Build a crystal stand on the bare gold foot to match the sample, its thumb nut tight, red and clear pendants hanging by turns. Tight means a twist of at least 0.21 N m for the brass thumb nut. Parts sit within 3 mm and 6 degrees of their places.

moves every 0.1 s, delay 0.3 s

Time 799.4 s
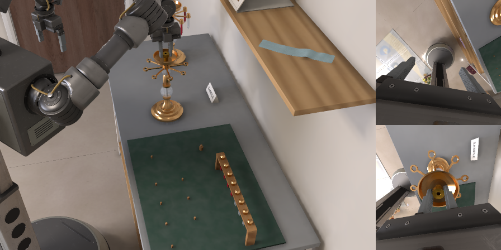C542 R483751631500600500599500515027e471672570 L376736625500600500582500442110e321649653

R498500499500560500500e500499499
R498500499500561500500e500500500
R498500499500561500500e501501501
R498500499500561500500e500499500
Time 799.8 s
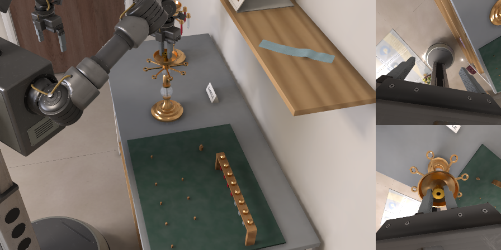C542 R483751631500600500570500429027e471672569 L376736625500600500582500442110e321649653

R498500499500562500500e500500501
R498500499499561500500e500502501
R498500499499562500500e499501501
R498500500499561500500e498500501
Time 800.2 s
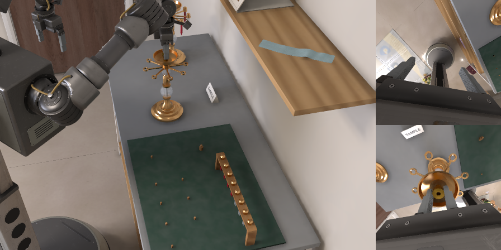C542 R483751631500600500504500400027e471672569 L376736625500600500582500442110e321649653

R497500500500560500500e499500501
R498500500500557500500e499500501
R498500500500538501500
R498500500500517501500
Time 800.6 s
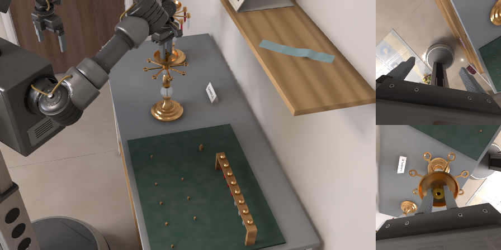C542 R483751630500600500428500431027e471672569 L376736625500600500582500442110e321649653

hold
hold
hold
R498499500500512500500e499499501
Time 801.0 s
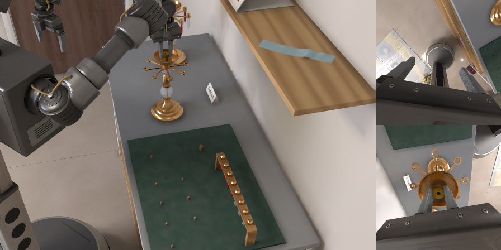C542 R483751630500600500405500467027e471672569 L376736625500600500582500442110e321649653

R498499500500522500500e498497500
R498499500500519500500
hold
hold
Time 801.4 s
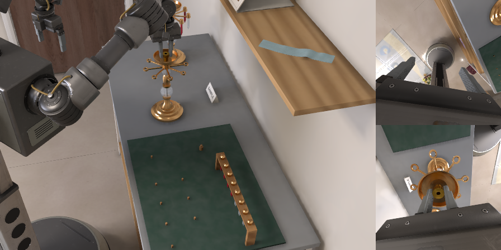C542 R483751630500600500403500476027e471672569 L376736625500600500582500442110e321649653

hold
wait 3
R498499500500512500500
R498499500500522500500
R499499500500520500500
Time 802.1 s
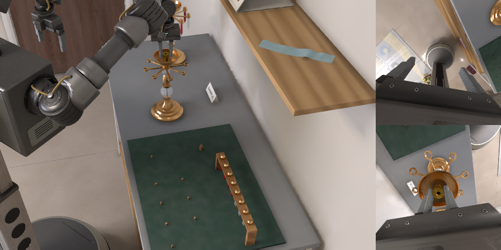C542 R483751630500600500401500488027e471672569 L376736625500600500582500442110e321649653

hold
hold
hold
hold
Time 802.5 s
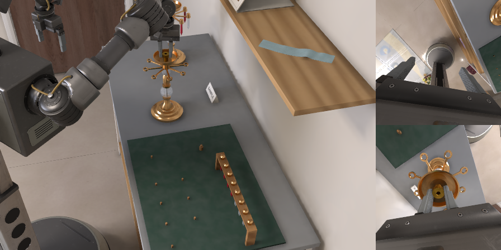C542 R483751630500600500400500507027e472673570 L376736625500600500582500442110e321649653

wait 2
R499499500500513500500e498496499
R499499500500523500500
R499499500500519500500
hold
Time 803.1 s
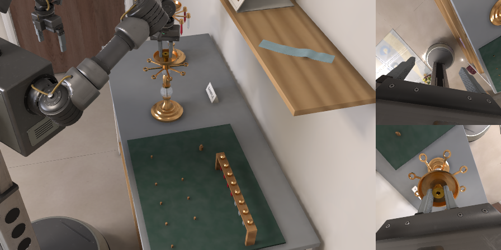C542 R483751630500600500400500509027e472673570 L376736625500600500582500442110e321649653

hold
hold
hold
hold
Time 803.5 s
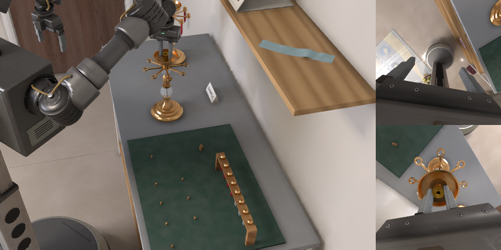C542 R483751630500600500404500528027e471673570 L376736625500600500582500442110e321649653

hold
R498499500500502500516
hold
hold
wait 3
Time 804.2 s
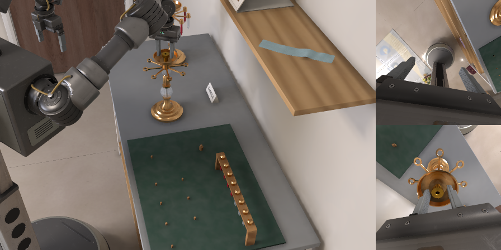C542 R482751631500600500405500530043e471673570 L376736625500600500582500442110e321649653

hold
R500489500e495491499
R500477499500499500500e490482497
R502470496500498500500e489476493
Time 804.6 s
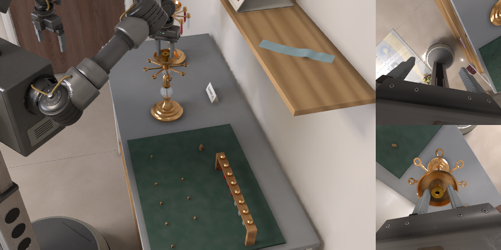C542 R482751631500600500405500530043e471673570 L376736625500600500582500442110e321649653

R506472489500497500500e494478489
R513477478500493500500
R520484467500489500497
R526495458500486501500
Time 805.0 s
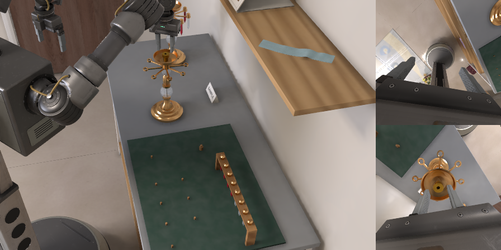C542 R483743629500600500404500529043e468667569 L376736625500600500582500442110e321649653

R529505453500484501500
R530516450500483500500
R529523450500483500500e528504455
R528528452499483500500e527510458
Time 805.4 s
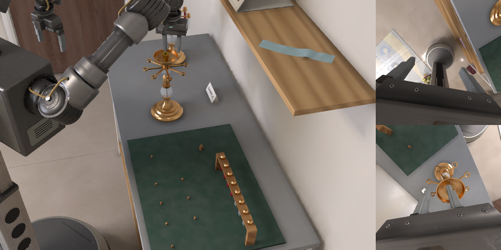C542 R491738616500600500401500513040e473661557 L376736625500600500582500442110e321649653

R527531453499483500497e528519460
R527533454499483500500e527523461
R528535453499483500500e526528461
R528534454499483499500
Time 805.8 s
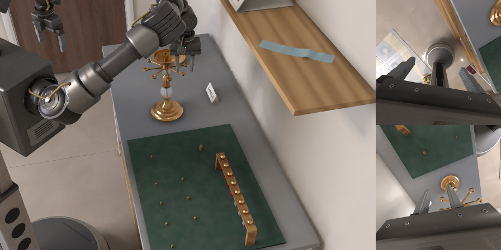C542 R502747596500600500401500489037e485662539 L376736625500600500582500442110e321649653

R528534454498483499500
R528534455496483498500e514524472
R528534455495483497496e514529473
R529535454494483496500
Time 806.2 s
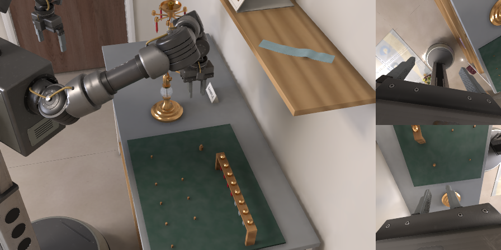C542 R513761577500600499406500465037e495673523 L376736625500600500582500442110e321649653

R530535455494484496500
R529533456494485495500e508527479
R526530459495487495500e507528476
R520524467496491497500
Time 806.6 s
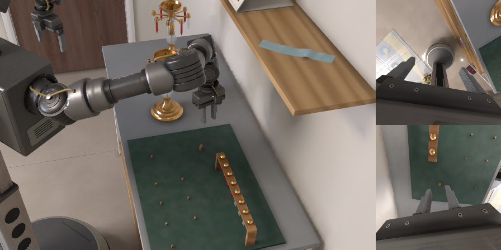C542 R524775559505600493417500444033e500683511 L376736625500600500582500442110e321649653

R514518477498495498500
R507509488
hold
R500499500
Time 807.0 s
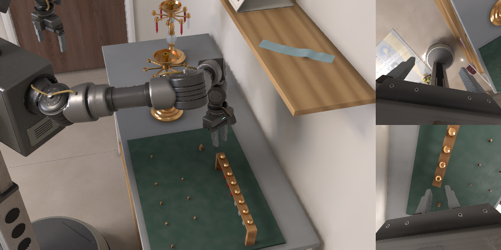C542 R534787543511599487427499432033e503693503 L376736625500600500582500442110e321649653

hold
hold
R501510499
R502520497e503517500
R502524496e503521497
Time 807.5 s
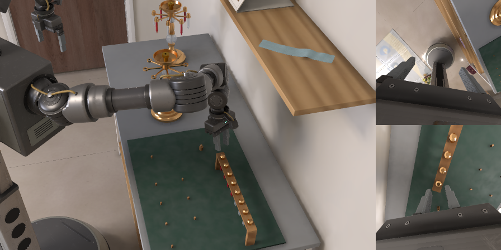C542 R535788541512598487427500431033e503694501 L376736625500600500582500442110e321649653

R503521496e502517497
R502518498e502515499
R502515498e501513498
R500509499e501510500
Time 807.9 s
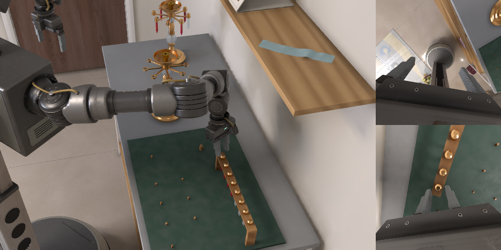C542 R535795540512598487427500431033e504699501 L376736625500600500582500442110e321649653

R500504499e500503498
Re500499499
hold
hold
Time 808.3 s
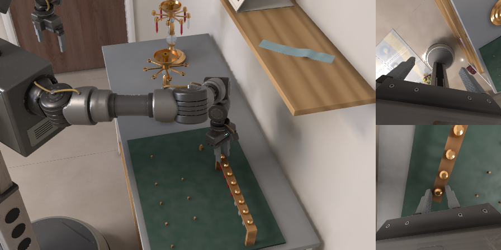C542 R536800540512598487427500431033e504705500 L376736625500600500582500442110e321649653

R500500500500500500467
hold
hold
hold
hold
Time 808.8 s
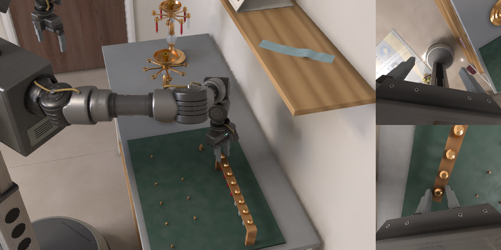C542 R536801540512598487427500431033e504705500 L376736625500600500582500442110e321649653

hold
R500487500
R500474500
R500460501
R499456500
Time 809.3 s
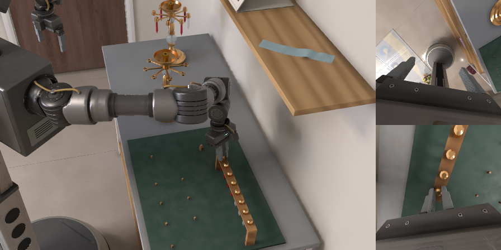C542 R536801540512598487427500431017e504705500 L376736625500600500582500442110e321649653

R498457503500499500500
R497461508500497500500e497480503
R494464521499493500500e497476517
R490464535499488500500e495469527
